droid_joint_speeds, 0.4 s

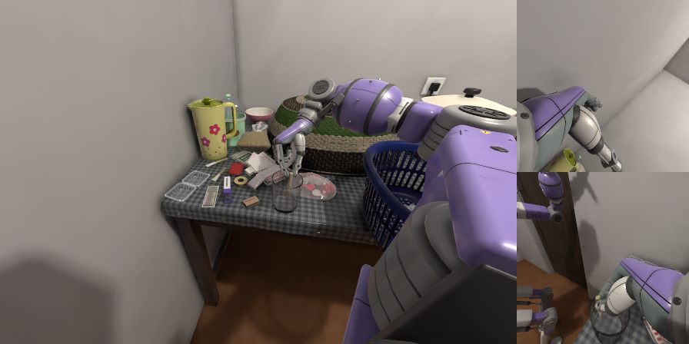R joints 124 101 -88 88 137 -92 -40, 327 -444 131, -36 40 -84, 76 65 -1, 0, tips 15 37 124, 16 55 126, 6 44 67, -10 41 59. L joints 105 16 -29 120 46 -50 110, 455 -82 526, -9 -98 16, -95 4 -31, 96, tips 15 12 123, 21 -106 124, 4 -106 125, -13 -107 122. Torso joints 324. Camera 165 -72 407, 47 -67 -57, -82 -58 0

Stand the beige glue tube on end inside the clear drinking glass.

[-0.11, -0.01, -0.15, -0.01, 0.03, 0.18, -0.19, 1.00, 0.000, 0.000, 0.000, 0.000, 0.000, 0.000, 0.000, 0.000, 0.000, 0.000, 0.000, 0.000, 0.00, 0.00, 0.00, 0.00, 0.00, 0.00, 0.00, 0.00, 0.000, 0.000, 0.000, 0.000, 0.000, 0.000, 0.000, 0.000, 0.000, 0.000, 0.000, 0.000, 0.000]
